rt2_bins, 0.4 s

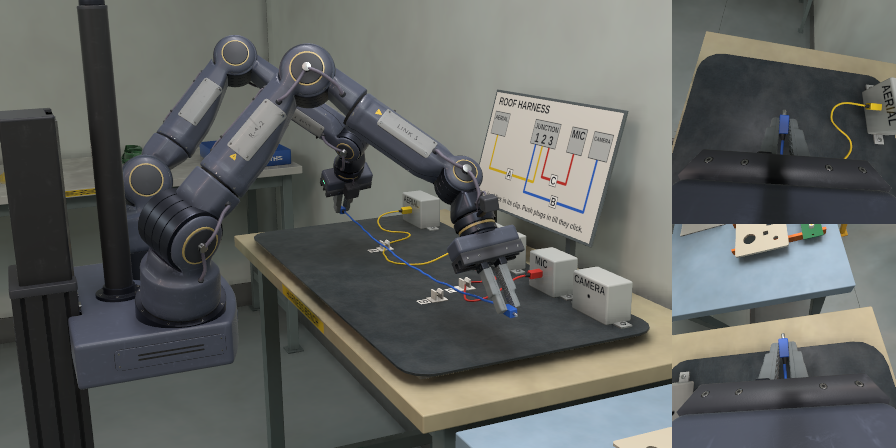R 527 -472 88, 7 -60 -80, -99 1 -10, 13. L 530 274 89, 9 60 -79, 99 -1 10, 13. Base. Camera -173 -1608 572, 33 91 -25, 94 -35 -3

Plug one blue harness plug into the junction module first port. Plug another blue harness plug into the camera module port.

0 143 66 121 128 128 132 255 137 69 122 129 128 129 255 128 128 128
